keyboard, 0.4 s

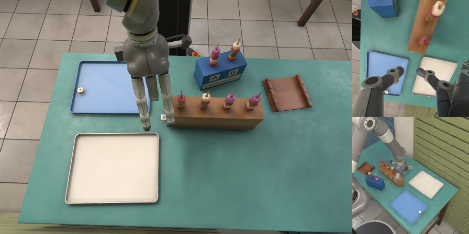R -59 517 300, 1 100 -5, 19 -6 -98, 30, tips 0 -28 176, 30 124 158, 0 26 178, -30 124 158. Base. Camera 1512, 1 93 37, 100 -1 0

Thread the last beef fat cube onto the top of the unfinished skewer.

> a86 f25 w24 index 0 1 -1 ring 0 1 -1
